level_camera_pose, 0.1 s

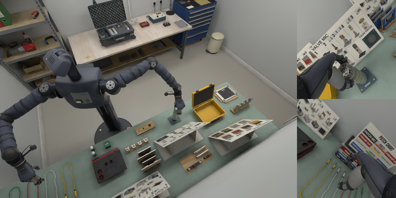R -719 1029 141, 0 100 0, 58 0 -82, 71, tips 15 4 125, 23 89 126, 7 90 126, -10 40 66, -21 39 59. L 226 1167 678, -1 100 -1, -29 0 96, 50, tips 15 -13 124, 25 -78 125, 6 -78 125, -10 -43 56, -22 -42 51. Base. Camera 2153, -2 82 57, 100 3 0
R320757285500600500558500418071t500500500i500500500m500500500r500500500l500500500 L556792419499600499471500596050t500500500i500500500m500500500r500500500l500500500 B500500500

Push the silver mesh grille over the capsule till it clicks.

L556791420499600500471500596054t500503500i500497500m500497500l500501501
